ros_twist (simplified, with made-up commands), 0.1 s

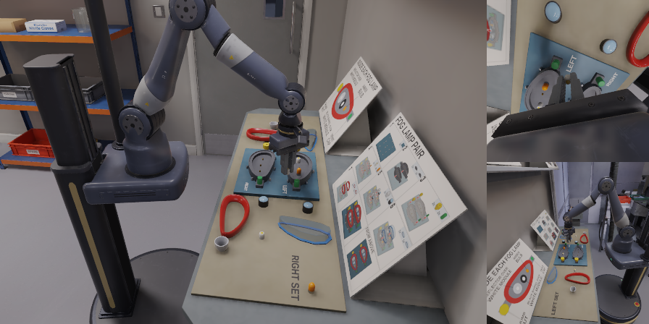R 494 -125 88, 1 0 -100, -89 -45 0, 13. Base. Camera 307 -953 625, 6 85 -52, 100 -7 -1

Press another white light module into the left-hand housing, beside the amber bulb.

twist: {linear: {x: 0.084, y: 0.126, z: -0.002}, angular: {x: -0.02, y: 0.02, z: 1.51}}
gripper: {position: 0.007}
cmd_vel: {linear: {x: 0.000, y: 0.000}, angular: {z: 0.00}}
